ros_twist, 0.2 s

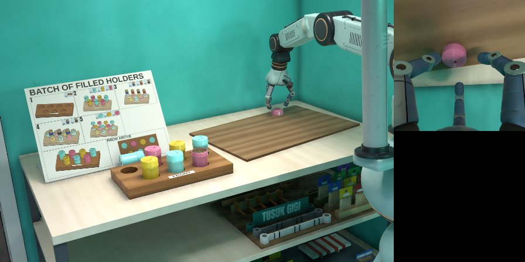R 741 -96 61, 21 -3 -98, 56 82 10, 67, tips 0 -42 146, 36 21 146, -36 21 146. Base. Camera -818 989 602, 86 -40 -33, -44 -90 -5

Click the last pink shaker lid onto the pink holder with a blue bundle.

twist: {linear: {x: 0.000, y: 0.000, z: 0.000}, angular: {x: 0.00, y: 0.00, z: 0.00}}
gripper: {position: 0.068}
thumb: {thumb_x: 0.000, thumb_y: 0.000, thumb_z: 0.000}
index: {index_x: 0.000, index_y: 0.000, index_z: 0.000}
middle: {middle_x: 0.000, middle_y: 0.000, middle_z: 0.000}
cmd_vel: {linear: {x: 0.004, y: -0.072}, angular: {z: 0.00}}
